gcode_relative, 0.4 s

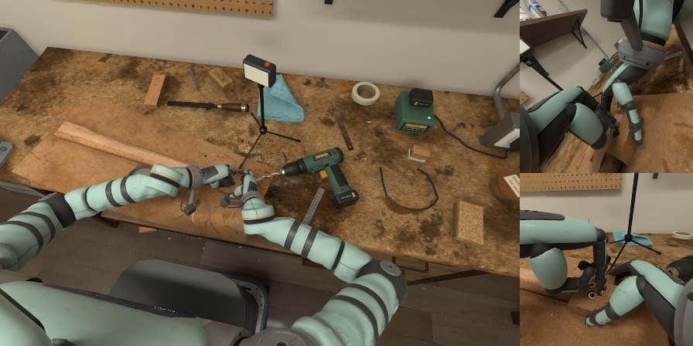R 423 -41 22, 16 69 -71, 97 -23 1, 67, tips 10 0 105, 17 80 105, 2 80 106. L 417 -38 50, 15 -30 -94, -67 67 -33, 0, tips 18 -37 67, 15 -39 104, 5 -37 63. Base. Camera 119 -211 750, 44 12 -89, 20 -98 -4

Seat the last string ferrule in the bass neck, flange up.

T1 G91 G1 X0.0 Y0.0 Z0.0 A0.0 B0.0 C0.0 S51.8
T2 G91 G1 X0.6 Y-1.7 Z0.2
T2 M100 (index) -0.1 -1.5 0.2
